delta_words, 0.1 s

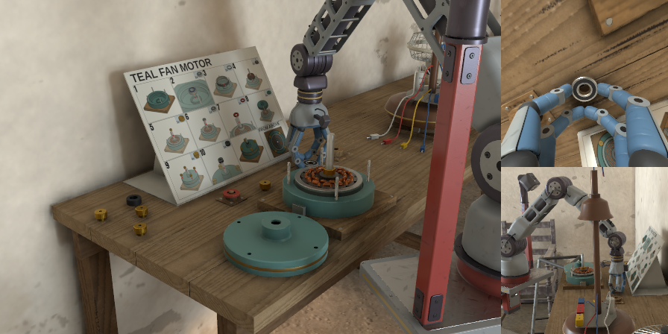R 139 514 1317, -1 100 0, -92 0 -40, 33, tips 18 -24 146, 18 25 147, -18 6 141, -18 -6 141. Base. Camera 530, 0 38 93, 100 0 0

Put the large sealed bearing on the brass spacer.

R up 6 close 15t500518494i500474491m500495498r500505498
